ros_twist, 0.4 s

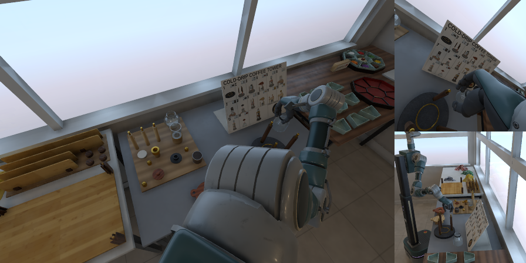R 7 -688 237, 0 -1 -100, 65 -76 0, 29, tips 15 25 124, 23 68 126, 6 69 125, -10 40 66, -22 39 60. Base. Head -61 53. Camera 84 -71 804, 29 -53 -80, -88 -48 0

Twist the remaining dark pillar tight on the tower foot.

twist: {linear: {x: 0.043, y: -0.007, z: -0.040}, angular: {x: 0.01, y: 0.01, z: 0.20}}
gripper: {position: 0.029}
thumb: {thumb_x: 0.000, thumb_y: 0.000, thumb_z: 0.000}
index: {index_x: 0.000, index_y: 0.000, index_z: 0.000}
middle: {middle_x: 0.000, middle_y: 0.000, middle_z: 0.000}
ring: {ring_x: 0.000, ring_y: 0.000, ring_z: 0.000}
little: {little_x: 0.000, little_y: 0.000, little_z: 0.000}
cmd_vel: {linear: {x: 0.000, y: 0.000}, angular: {z: 0.000}}
head: {pan: 0.00, tilt: 0.00}
